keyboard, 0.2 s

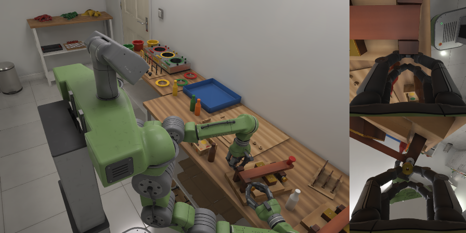R 361 844 659, -27 6 96, -86 42 -27, 20, tips 19 -18 146, 18 18 146, -18 6 142, -18 -7 142. L 321 869 804, 0 100 0, -95 0 -31, 0, tips 18 7 144, 18 -3 144, -18 -6 146, -18 5 146. Base. Camera 961, 2 59 80, 100 -4 0

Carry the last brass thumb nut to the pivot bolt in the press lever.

R> f8 i2 e1 j1 x14 L> thumb -1 -16 -8 index 0 17 -13 middle 0 20 -14 ring 0 -21 -14
